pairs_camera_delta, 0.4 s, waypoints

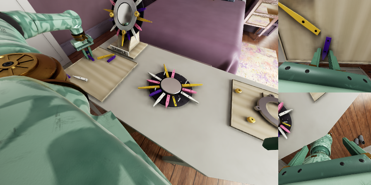R 281 129 154, 0 54 84, 67 62 -40, 110. L -343 -251 681, 0 55 84, -68 61 -40, 24. Base. Head 48 57. Camera 455, 0 -54 -84

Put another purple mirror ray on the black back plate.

R: position x=+0 y=+0 z=+0 | L: position x=+0 y=-1 z=-2 rotation rx=+0.1 ry=+0.1 rz=-0.1 grip=-24 | base forward=+0 left=+0 turn_left=+0.0 | head pan=-0.6 tilt=-0.1
